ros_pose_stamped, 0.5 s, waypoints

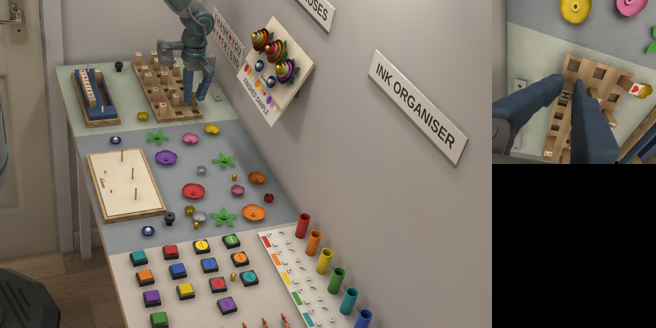R 682 -108 893, 0 0 -100, -96 28 0, 19. Base. Camera -222 -1349 1886, 54 57 -62, 79 -60 13
pose: {position: {x: 0.6817, y: -0.1083, z: 0.8935}, orientation: {x: 0.602, y: -0.799, z: 0.001, w: 0.000}}
gripper: {position: 0.0186}
base: {forward: 0.0000, left: 0.0000, turn_left: 0.000}

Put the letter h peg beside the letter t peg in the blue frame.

pose: {position: {x: 0.6824, y: -0.1087, z: 0.9059}, orientation: {x: 0.602, y: -0.799, z: 0.002, w: 0.000}}
gripper: {position: 0.0000}
base: {forward: 0.0002, left: 0.0000, turn_left: 0.000}
